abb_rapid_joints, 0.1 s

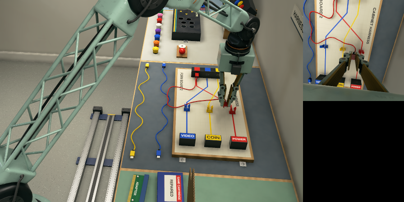R joints 51 41 83 1 57 -51, 589 -673 94, 0 1 -100, 0 -100 -1, 14. Torso joints 17. Base. Camera -484 -444 978, 76 5 -65, 8 -100 1
MoveAbsJ [50.5,41.1,82.5,0.8,56.8,-51.0], vmax, fine, tool0;
g_MoveTo 14.4;
Set_torso [17.1];
Set_base [0.0,0.0,0.0];

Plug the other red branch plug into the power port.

MoveAbsJ [51.5,41.1,83.2,0.1,55.6,-51.5], vmax, fine, tool0;
g_MoveTo 0.0;
Set_base [0.2,-0.1,0.0];
